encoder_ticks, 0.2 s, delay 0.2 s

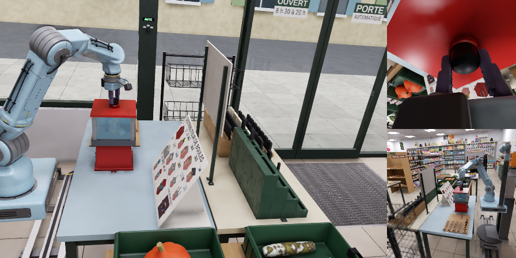R joints 23 25 73 105 -49 83 -113, 423 219 1105, 0 0 -100, 55 84 -1, 35. Torso joints 504. Base. Camera 422 -1161 1625, 23 88 -42, 97 -22 9
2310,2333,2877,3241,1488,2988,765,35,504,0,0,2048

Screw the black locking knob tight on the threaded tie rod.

2238,2277,2767,3243,1574,2949,1265,1,504,0,0,2048
